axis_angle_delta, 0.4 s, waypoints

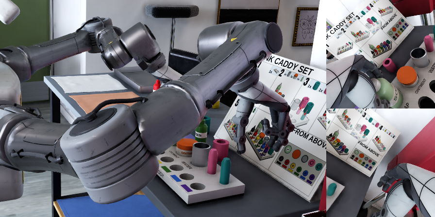R 528 -429 173, 0 0 -100, 100 -9 0, 62, tips 12 12 134, 26 90 135, 7 89 135, -11 43 71. L 541 -57 105, 0 0 -100, -94 34 0, 42, tips 14 -21 134, 26 -79 135, 7 -79 135, -11 -47 60. Base. Camera -56 -1136 525, 44 85 -31, 90 -44 6

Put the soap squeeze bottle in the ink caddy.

right position: 0.0 0.0 0.0; thumb: 0.0 0.1 0.0; index: 0.0 -0.1 0.0; middle: 0.0 0.0 0.0; ring: 0.0 0.0 0.0
left position: 0.0 0.0 -0.2; rotation: 0.16 0.57 0.81 0.6; gripper: 4.5; thumb: 0.0 0.2 0.0; index: 0.0 -0.2 0.0; middle: 0.0 -0.1 0.0; ring: 0.0 0.1 0.0
base: 0.0 0.0 0.0
